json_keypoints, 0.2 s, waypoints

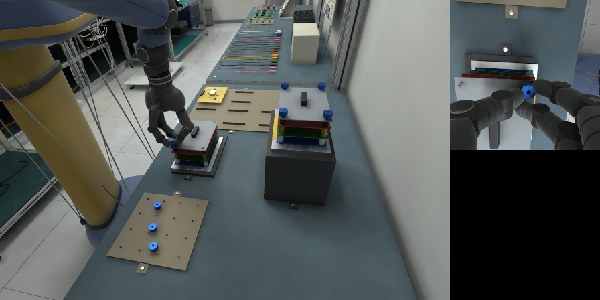R 446 -403 105, 0 1 -100, -95 31 0, 0, tips 0 -12 175, 15 19 178, -15 -3 173. Base. Camera 570 -1029 538, 3 78 -62, 99 -10 -7
{"arm": {"points": [445.7, -404.0, 225.0, 455.3, -406.2, 105.0, 436.2, -400.1, 105.1], "thumb": [0.0, -12.3, 174.9], "index": [15.2, 19.1, 177.6], "middle": [-15.2, -2.7, 173.5]}, "base": [0.0, 0.0, 0.000]}

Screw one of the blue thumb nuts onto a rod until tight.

{"arm": {"points": [447.0, -405.4, 225.5, 455.8, -409.5, 105.5, 438.5, -399.4, 105.6], "thumb": [0.0, 11.3, 162.0], "index": [15.2, -2.2, 169.0], "middle": [-15.2, -13.6, 167.5]}}
